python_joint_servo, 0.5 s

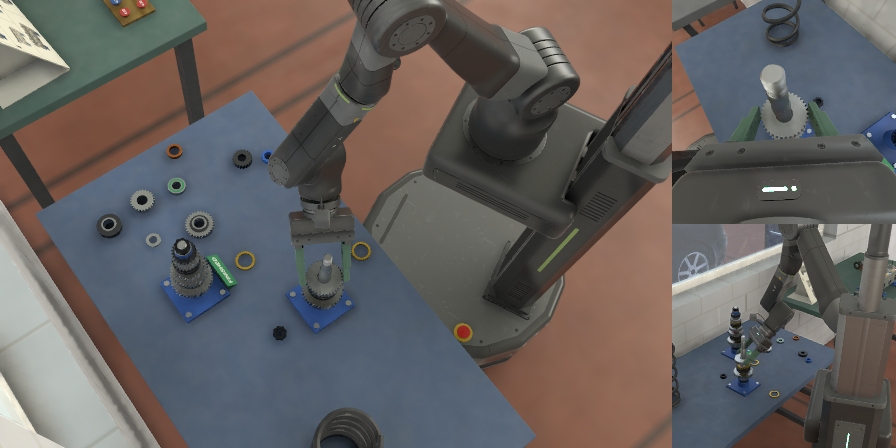R joints -51 53 98 75 44 42, 233 422 141, -40 58 -71, 82 57 0, 68. Torso joints 429. Base. Camera 85 864 1397, 13 -39 -91, -89 -46 7
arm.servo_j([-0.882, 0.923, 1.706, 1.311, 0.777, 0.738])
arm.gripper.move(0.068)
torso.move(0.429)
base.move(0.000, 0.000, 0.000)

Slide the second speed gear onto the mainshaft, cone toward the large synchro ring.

arm.servo_j([-0.869, 0.969, 1.699, 1.346, 0.777, 0.674])
arm.gripper.move(0.052)
